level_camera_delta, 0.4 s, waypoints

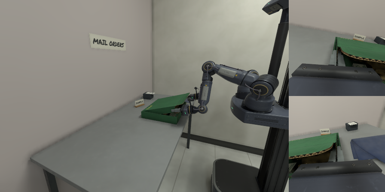R 405 407 1380, -88 20 44, 46 8 88, 3. L 225 406 1014, -88 19 43, 42 -7 90, 3. Base. Camera 520, -1 27 96, 100 2 0

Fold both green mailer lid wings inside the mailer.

R497502496501499499559 L501502504499501499501 B500500500
